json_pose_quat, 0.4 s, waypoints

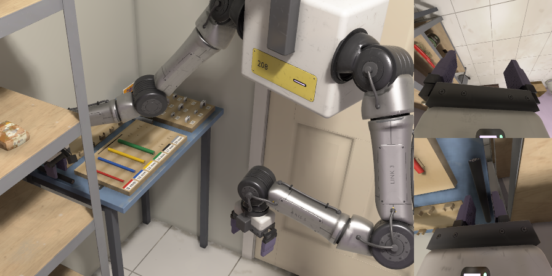R 465 -585 833, -1 -1 -100, 95 32 -1, 35. L 275 111 932, 0 0 -100, 0 100 0, 94. Base. Camera 1010 741 1903, -55 -61 -57, -75 66 2
{"right": {"position": [0.465, -0.585, 0.833], "rotation": [0.001, -0.582, -0.814, 0.005], "gripper": 0.035}, "left": {"position": [0.275, 0.111, 0.932], "rotation": [0.000, 0.000, -1.000, 0.000], "gripper": 0.094}, "base": [0.000, 0.000, 0.000]}

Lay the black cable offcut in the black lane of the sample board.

{"right": {"position": [0.466, -0.585, 0.814], "rotation": [0.000, -0.581, -0.814, 0.006]}, "left": {"position": [0.275, 0.110, 0.933]}}
